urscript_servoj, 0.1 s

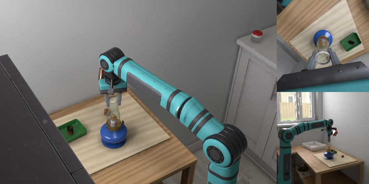R joints -35 0 86 0 94 35, 542 343 234, 0 0 -100, 0 100 0, 40. Camera -767 530 1374, 76 -17 -63, -20 -98 2
servoj([-0.6193, -0.0012, 1.4989, -0.0011, 1.6424, 0.6183])
rq_move(163)

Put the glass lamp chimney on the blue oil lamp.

rq_move(94)
